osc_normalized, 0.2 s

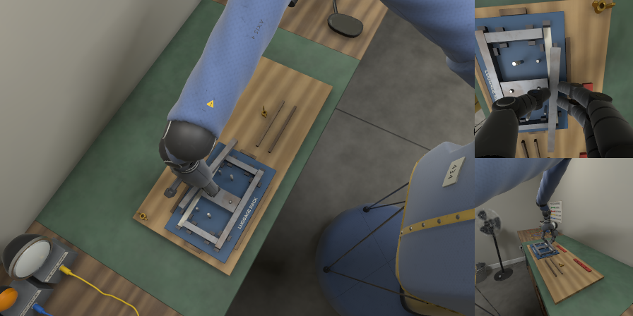R 704 87 77, 1 -5 -100, 94 -33 3, 10, tips 0 -17 176, 15 15 178, -15 16 177. Base. Camera 470 322 992, 16 -33 -93, -95 -32 -5

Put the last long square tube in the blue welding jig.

[0.024, 0.168, -0.036, 0.005, 0.001, 0.138, 1.00, 0.000, 0.000, 0.000, 0.000, 0.000, 0.000, 0.000, 0.000, 0.000, 0.000, 0.000, 0.000]
